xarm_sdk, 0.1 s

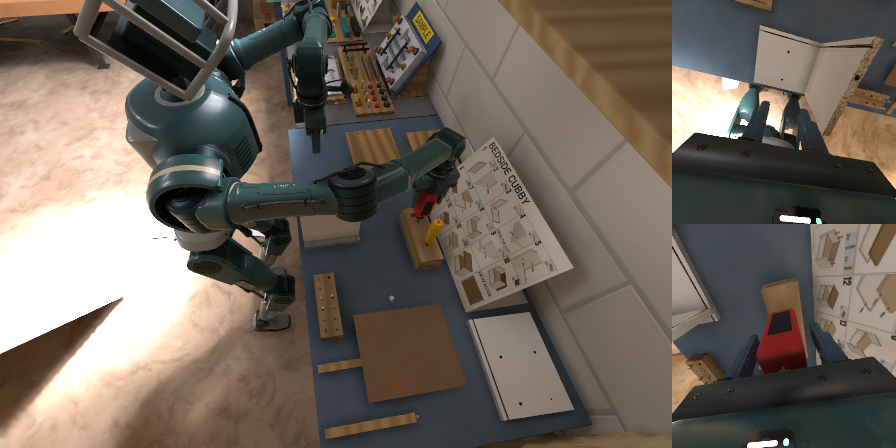R 603 -144 994, -1 -4 -100, 100 4 -1, 70. L 306 -22 1145, 0 1 -100, 1 -100 -1, 40. Base. Camera 260 -629 1712, 9 53 -85, 99 -15 1
right.set_servo_cartesian([602.8, -144.3, 994.4, -179.2, 2.4, 92.4])
right.set_gripper_position(539)
left.set_servo_cartesian([305.5, -21.8, 1145.3, -179.7, 0.0, 0.4])
left.set_gripper_position(308)
base.move(0.0, 0.0, 0.0)

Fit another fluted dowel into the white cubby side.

right.set_servo_cartesian([602.7, -142.9, 1035.6, -179.3, 2.4, 92.4])
left.set_servo_cartesian([305.4, -21.7, 1145.5, -179.7, 0.0, 0.4])
base.move(0.0, -0.1, 0.0)
